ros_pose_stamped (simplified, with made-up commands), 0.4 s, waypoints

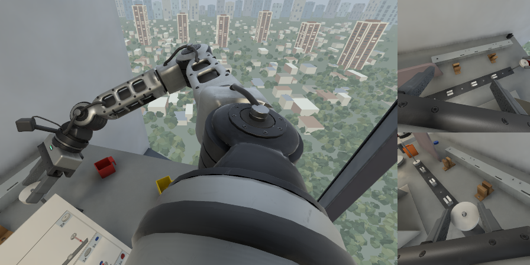R 494 -206 906, 41 71 -58, 87 -50 0, 53. L 472 249 1126, 62 -36 -70, -50 -87 0, 110. Base. Head -75 38. Camera 62 -83 1251, 20 -76 -62, -97 -26 0
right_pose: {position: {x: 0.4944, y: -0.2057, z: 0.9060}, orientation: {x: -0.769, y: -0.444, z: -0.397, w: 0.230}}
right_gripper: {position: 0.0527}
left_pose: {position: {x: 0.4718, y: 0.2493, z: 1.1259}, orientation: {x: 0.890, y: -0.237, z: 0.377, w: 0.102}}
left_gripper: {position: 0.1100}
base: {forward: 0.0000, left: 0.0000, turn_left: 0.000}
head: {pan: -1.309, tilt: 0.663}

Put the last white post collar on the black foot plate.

right_pose: {position: {x: 0.4944, y: -0.2057, z: 0.8284}, orientation: {x: -0.769, y: -0.445, z: -0.397, w: 0.230}}
right_gripper: {position: 0.0469}
left_pose: {position: {x: 0.4719, y: 0.2492, z: 1.1259}, orientation: {x: 0.890, y: -0.237, z: 0.377, w: 0.102}}
